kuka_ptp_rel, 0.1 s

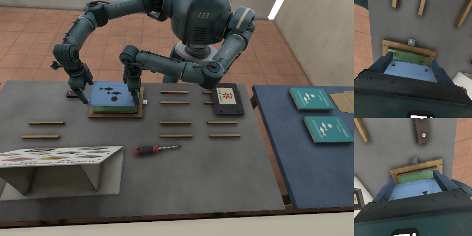R joints 87 32 -82 63 84 -95 -94, 593 -243 954, 0 -1 -100, -83 -56 0, 101. L joints 87 2 -84 75 86 -95 16, 470 -56 951, 0 1 -100, 83 56 0, 101. Torso joints 375. Base. Camera 836 328 1583, -47 -22 -85, -52 85 7

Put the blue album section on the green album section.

R: PTP_REL {A1 -0.55, A2 0.58, A3 0.22, A4 0.53, A5 0.22, A6 0.34, A7 0.32}
R: GRIP(100.0)
L: PTP_REL {A1 -0.44, A2 0.13, A3 -0.23, A4 0.46, A5 -0.34, A6 0.33, A7 0.31}
L: GRIP(100.0)
